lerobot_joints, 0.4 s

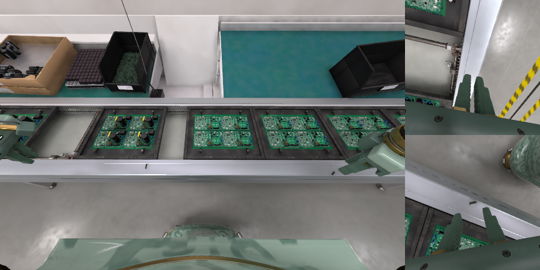R joints 129 102 -115 134 120 -111 -149, 347 -421 122, 0 0 -100, -61 79 0, 34. L joints 95 101 -81 130 117 -113 -24, 360 482 149, 1 20 -98, -100 1 -1, 8. Torso joints 179. Base. Head 0 57. Camera 211 0 497, 54 0 -84, 0 -100 0
{"right_j1.pos": 129.0, "right_j2.pos": 102.2, "right_j3.pos": -115.3, "right_j4.pos": 133.8, "right_j5.pos": 120.4, "right_j6.pos": -110.6, "right_j7.pos": -149.3, "right_grip.pos": 31, "left_j1.pos": 95.2, "left_j2.pos": 100.7, "left_j3.pos": -80.7, "left_j4.pos": 129.5, "left_j5.pos": 117.3, "left_j6.pos": -113.3, "left_j7.pos": -24.2, "left_grip.pos": 7, "t1.pos": 179.2, "forward.pos": 0.0, "left.pos": 0.0, "turn_left.pos": 0.0, "pan.pos": 0.1, "tilt.pos": 57.2}

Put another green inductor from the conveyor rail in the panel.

{"right_j1.pos": 128.1, "right_j2.pos": 101.9, "right_j3.pos": -117.4, "right_j4.pos": 133.5, "right_j5.pos": 116.8, "right_j6.pos": -107.1, "right_j7.pos": -151.0, "right_grip.pos": 31, "left_j1.pos": 95.2, "left_j2.pos": 100.7, "left_j3.pos": -80.7, "left_j4.pos": 129.5, "left_j5.pos": 117.3, "left_j6.pos": -113.4, "left_j7.pos": -24.2, "left_grip.pos": 8, "t1.pos": 179.2, "forward.pos": -0.2, "left.pos": 0.1, "turn_left.pos": 0.0, "pan.pos": 0.1, "tilt.pos": 57.2}
